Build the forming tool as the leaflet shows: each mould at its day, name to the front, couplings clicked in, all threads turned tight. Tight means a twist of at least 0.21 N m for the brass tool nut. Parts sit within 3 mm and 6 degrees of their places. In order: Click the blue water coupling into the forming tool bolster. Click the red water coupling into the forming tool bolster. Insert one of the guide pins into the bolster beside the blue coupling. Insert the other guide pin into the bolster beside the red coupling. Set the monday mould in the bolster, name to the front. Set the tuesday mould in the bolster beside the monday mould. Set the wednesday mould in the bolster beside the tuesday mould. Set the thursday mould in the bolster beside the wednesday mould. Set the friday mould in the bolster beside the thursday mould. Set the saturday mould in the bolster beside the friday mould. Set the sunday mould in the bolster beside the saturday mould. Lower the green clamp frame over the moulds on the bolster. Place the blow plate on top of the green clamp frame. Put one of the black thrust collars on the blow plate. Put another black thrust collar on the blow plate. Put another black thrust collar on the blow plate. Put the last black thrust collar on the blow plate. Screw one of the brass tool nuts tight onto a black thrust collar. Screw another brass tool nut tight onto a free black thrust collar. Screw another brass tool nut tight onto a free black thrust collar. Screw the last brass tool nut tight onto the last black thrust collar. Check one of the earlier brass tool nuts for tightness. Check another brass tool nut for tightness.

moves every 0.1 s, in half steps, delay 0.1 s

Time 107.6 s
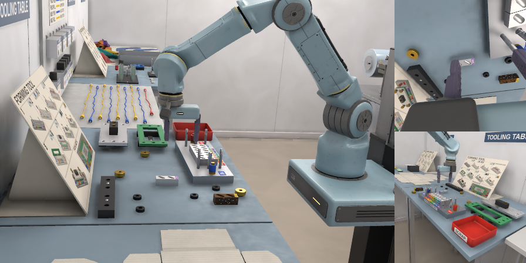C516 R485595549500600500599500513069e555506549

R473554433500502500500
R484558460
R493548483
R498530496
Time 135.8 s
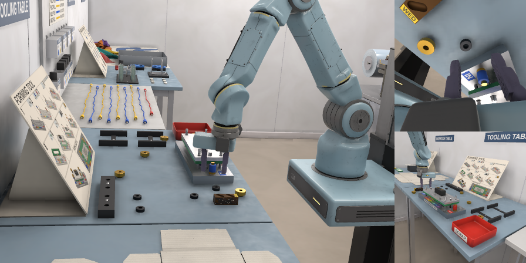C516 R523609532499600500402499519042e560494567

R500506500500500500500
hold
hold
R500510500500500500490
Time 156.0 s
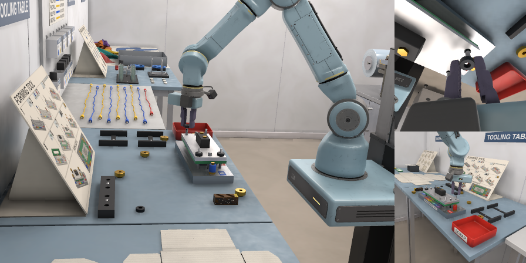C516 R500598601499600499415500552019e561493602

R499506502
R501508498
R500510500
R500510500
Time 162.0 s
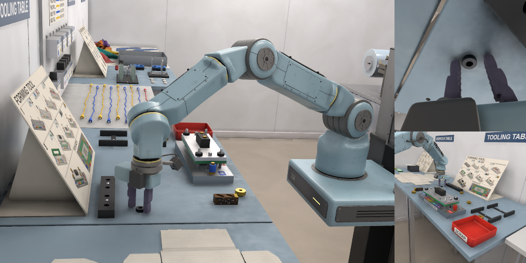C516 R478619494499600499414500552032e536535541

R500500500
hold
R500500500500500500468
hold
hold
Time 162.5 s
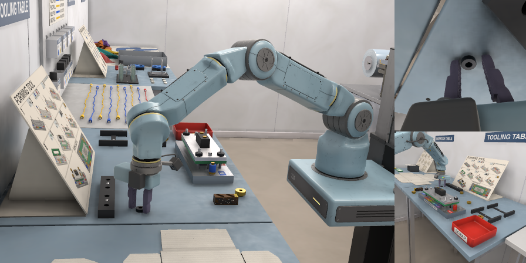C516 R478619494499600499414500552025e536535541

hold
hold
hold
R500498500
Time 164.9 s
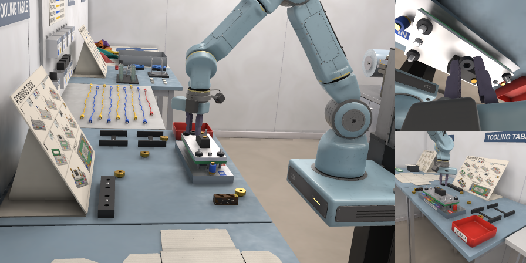C516 R507593576499600500414499552018e567488589

R534492599
R534494599
R531502589
R527512577
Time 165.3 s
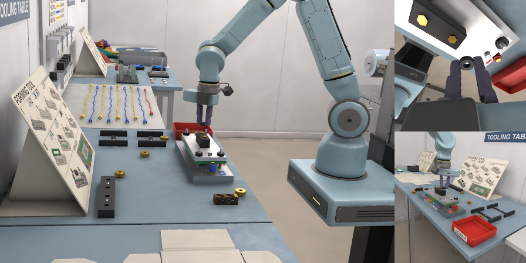C516 R514593596499600500414499552018e573485597

R518522551
R509526526
R502518508
hold
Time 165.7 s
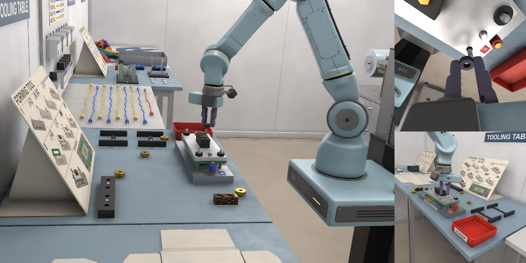C516 R517597604499600500414500552018e572486600

hold
hold
R494500501
R491502503500502500500
R492504504
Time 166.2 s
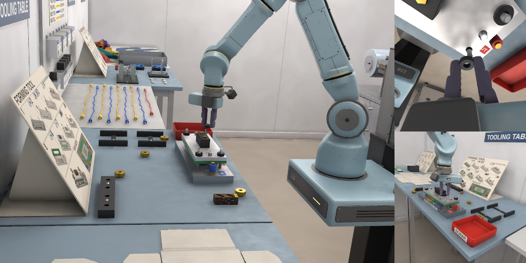C516 R516597604499600500415499552018e571487601

R497506501
R500508500
R500510500
R500510500
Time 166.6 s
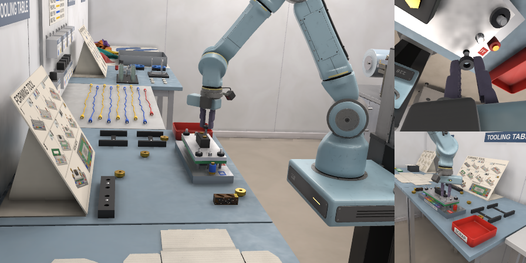C516 R515599604499600500415499552018e570487601

R500510500
R500512500
R500516500
R500514500
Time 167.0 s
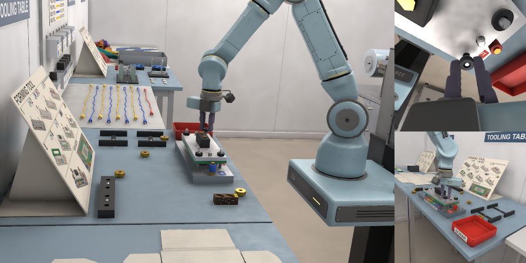C516 R515601604499600500415499552018e569488601

R500512500
R500508500
R500506500
hold
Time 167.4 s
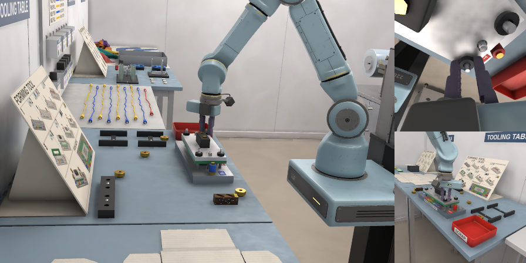C516 R515603604499600500415499553018e567489602

hold
hold
R500500500500500500520
hold
hold
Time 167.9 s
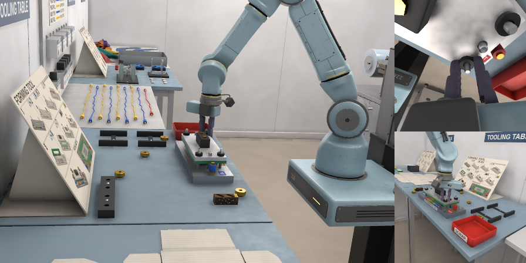C516 R515604604499600500415499553021e567489602

hold
hold
hold
R502492501
R503478499
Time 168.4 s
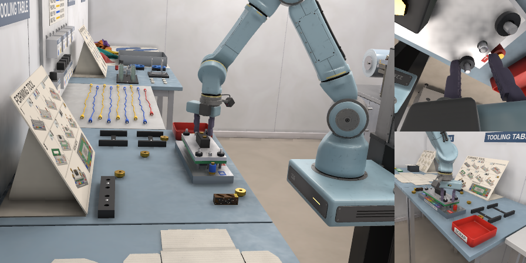C516 R515604604499600500415499553039e567489602

R499466502
R489458509
R469464524
R447480541
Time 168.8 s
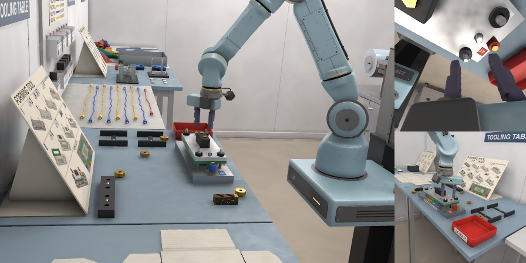C516 R515597605499600500415499553039e571487601

R431500554
R426514561
R422522563
R422526563
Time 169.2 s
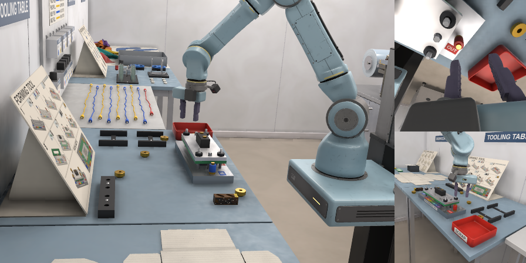C516 R499596618500600500415500552039e560495609

R430532556
R442542545
R458544532
R479536517
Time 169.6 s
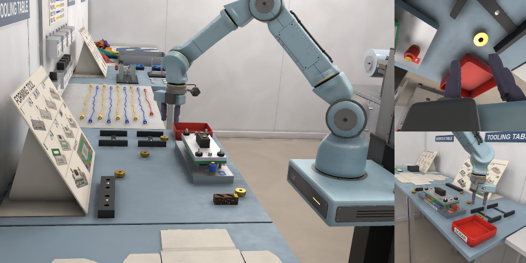C516 R486603628500600500415500553039e551504615

R491524506
hold
R500504500
hold
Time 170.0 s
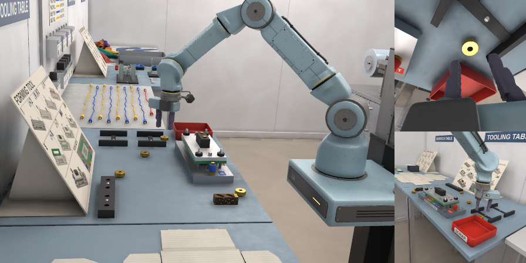C516 R483608630499600500415500553039e547509617

hold
R500510500
R500520500
R501530498
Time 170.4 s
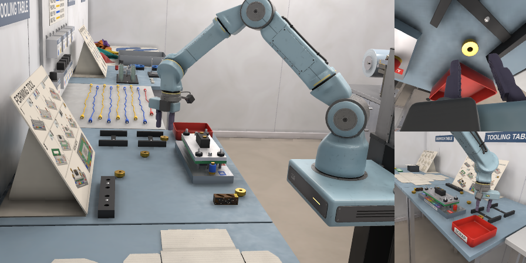C516 R483610630499600500415499553039e546510617

R501532498
R500530500
R497524501
R497514501
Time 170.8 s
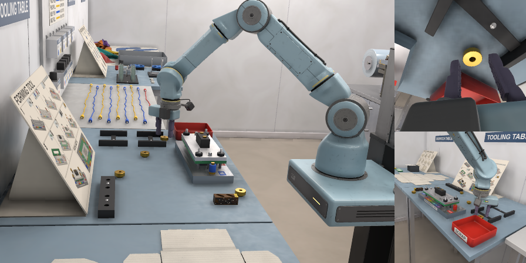C516 R483616630499600500415500553039e544513618

R496508502
hold
hold
R500500500
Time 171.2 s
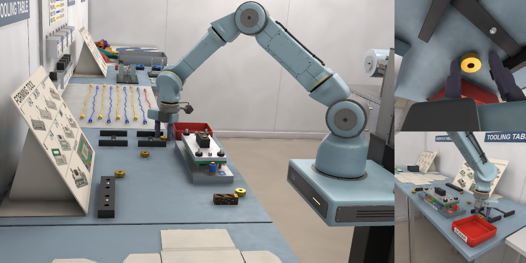C516 R482618630499600500415499553039e543514618

hold
R500500500500500500462
hold
hold
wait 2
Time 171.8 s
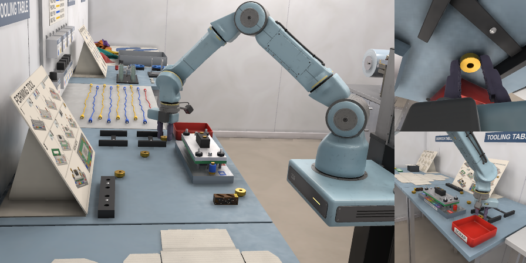C516 R482618630499600500415499553027e543514618

hold
R500498500
R501484498500498500500
R502466497500494500500
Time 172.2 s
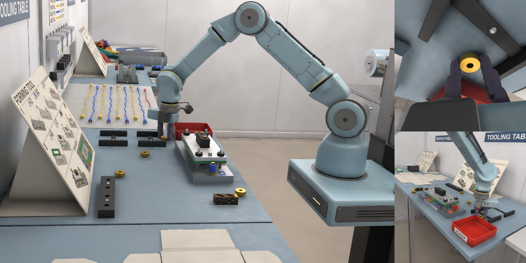C516 R482618630499600500415499552027e544513618

R507442490500482500500
R513424482500464500500
R523422467500438500500
R531436456500418500500
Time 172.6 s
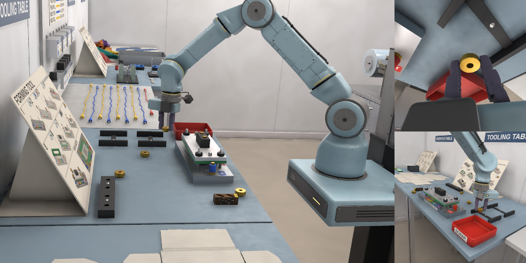C516 R485604628499600500406499534027e552504616

R534456451500408500500
R534472451498406499500
R534482451499406497500
R534486451500406500500
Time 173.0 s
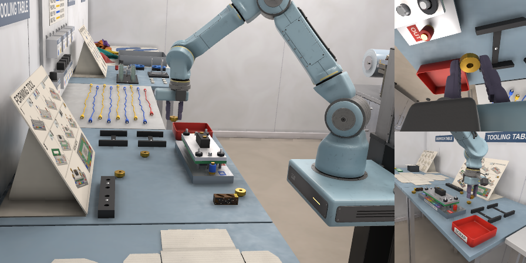C516 R492596617499600500406499466027e560498616

R532490454500412500500
R528496459500422500500
R522504469498442499500
R514510480498464499500
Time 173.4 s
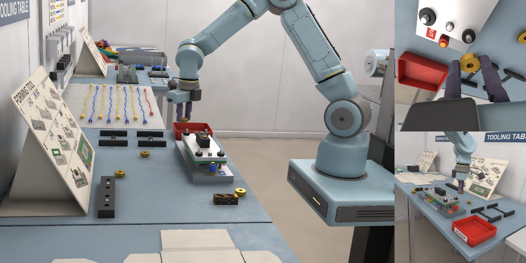C516 R498594607499600500443500418027e564495616

R506510492500482500500
hold
hold
hold
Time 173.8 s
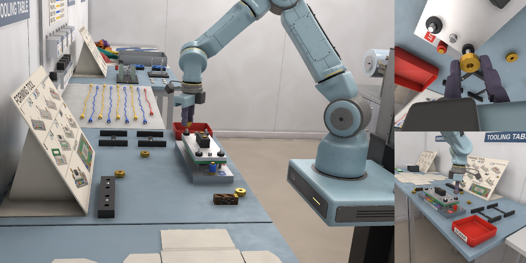C516 R500596605499600500454500411027e564495616

R500506500498502499500
R500510500
R499512502
R500510500
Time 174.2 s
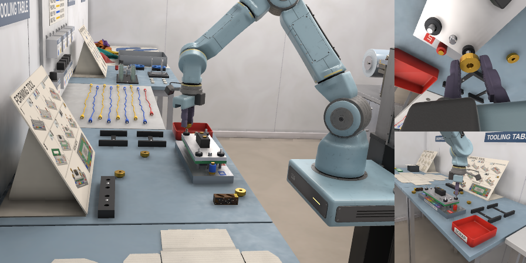C516 R500597606500600500453500412027e563496617

R500508500
R500508500
R500506500
R501506498500508500500
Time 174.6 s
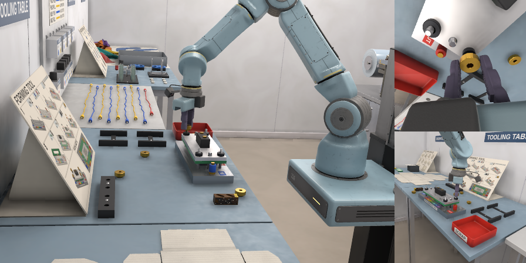C516 R500599606500600500453500412027e562497617

R505504496500548500500
R509500494500588500500
R508502491500610500500
R507502490501612498500
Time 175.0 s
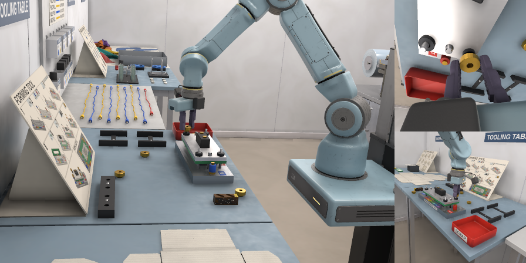C516 R501599605500600500419499441027e562495614

R504502488501612498500
R502502487500612500500
R499502487500612500500
R496502488501614498500
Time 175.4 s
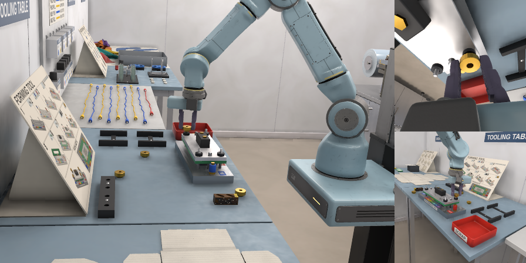C516 R501599602499600499402499521027e562493605

R494502488501614498500
R490502490501616498500
R488502492498620499500
R486502495500618500500
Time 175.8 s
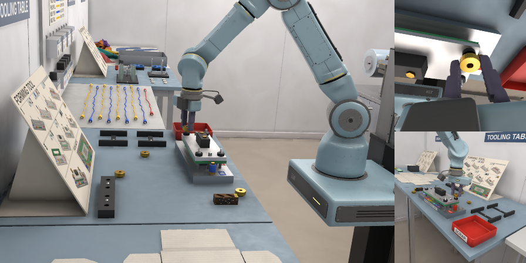C516 R500599600499600500463500593027e559493594

R487502498501616498500
R487502501498618499500
R488502504500616500500
R488502506501618498500
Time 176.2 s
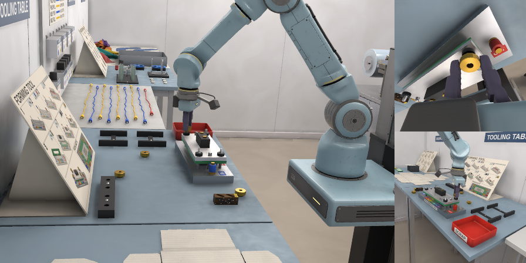C516 R497599600499600500547500588027e557495586

R490502510500620500500
R492502512500618500500
R495502514501620498500
R498502513500618500500
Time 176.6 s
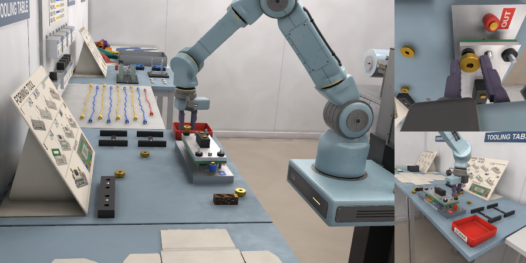C516 R495599602499600500596501529027e554497580

R501502513500618500500
R505502513501618498500
R506502512501616498500
R509502511500620500500
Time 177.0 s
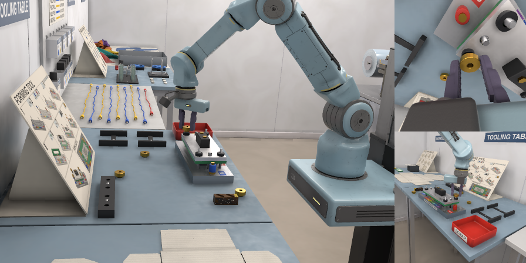C516 R496600605499600500576501435027e551501569

R512502508500618500500
R514502505499620497500
R513502502498618499500
R514502500500618500500
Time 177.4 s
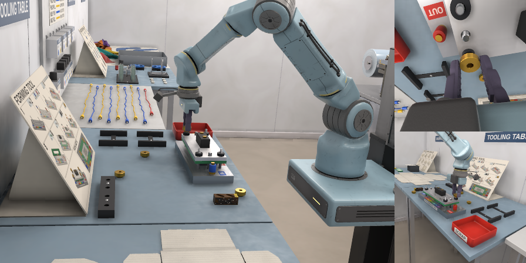C516 R498600606500600500508500400027e550505562

R512502496500616500500
R512502494501616498500
R509500494501586498500
R503500495500540500500
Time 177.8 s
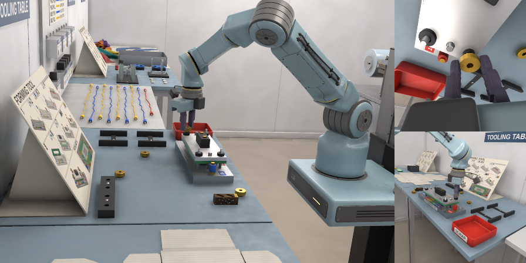C516 R501600605500600500427499432027e547514548

R501500498
hold
R500500500500500500510
R500500500500500500508
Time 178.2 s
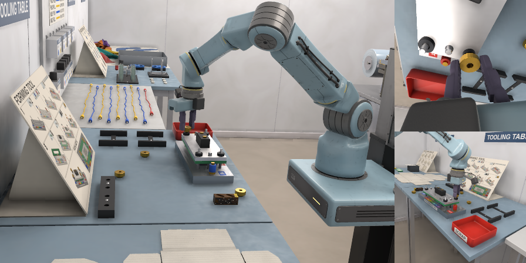C516 R501600605500600500424499435027e547515547

hold
hold
hold
R498502503500470500500
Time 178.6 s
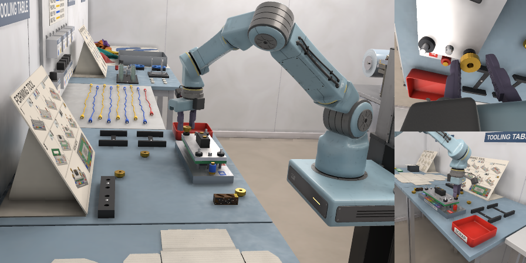C516 R501600605500600500424499435035e547515547

R495502511500424500500
R491500513500396500500
R489500509500388500500
R484500501500386500500
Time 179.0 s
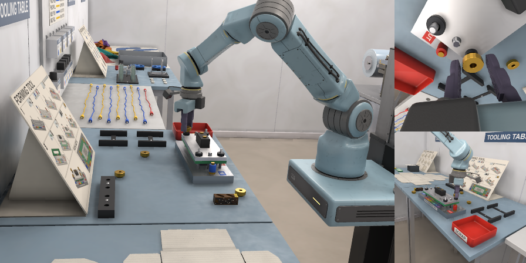C516 R499600607500600500482500402035e548508557

R483500500499386502500
R483498496497388501500
R486498493498390499500
R488500489500390500500
